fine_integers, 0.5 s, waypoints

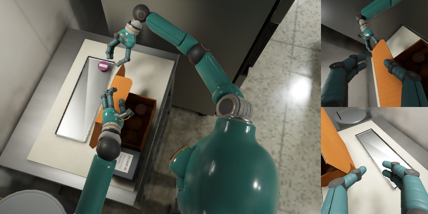R 569 -362 178, 33 66 -67, 90 -45 1, 36, tips 0 -27 145, 12 26 146, -12 26 146. L 452 -148 303, 31 -88 -37, -56 15 -81, 39, tips 0 30 146, 12 -26 146, -12 -27 146. Base. Camera 173 194 1186, 12 -37 -92, -95 -32 1
56889,-36228,17830,-21569,-13406,-9629,3578,0,-2723,14517,1152,2565,14620,-1152,2565,14620,45197,-14799,30262,10312,-23100,17061,3913,0,2993,14599,1152,-2608,14627,-1152,-2652,14646,0,0,0

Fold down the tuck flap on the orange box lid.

56966,-36242,17791,-21590,-13412,-9651,3584,0,-2748,14523,1152,2595,14627,-1151,2595,14627,45880,-15065,26552,9037,-23137,16644,3805,0,2893,14599,1151,-2619,14621,-1151,-2637,14604,11,-41,-1
